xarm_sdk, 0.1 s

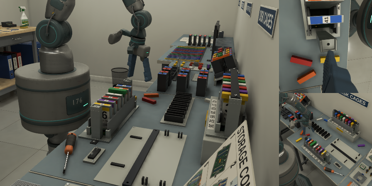R 353 149 1004, -18 -1 -98, -98 8 18, 83. Base. Camera 1017 -831 1343, -50 79 -34, 84 54 2
arm.set_servo_cartesian([353.2, 148.6, 1003.6, 169.5, -1.2, -94.4])
arm.set_gripper_position(788)
base.move(0.0, 0.0, 0.0)

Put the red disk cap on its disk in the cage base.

arm.set_servo_cartesian([356.1, 194.1, 969.4, 168.8, -0.2, -98.6])
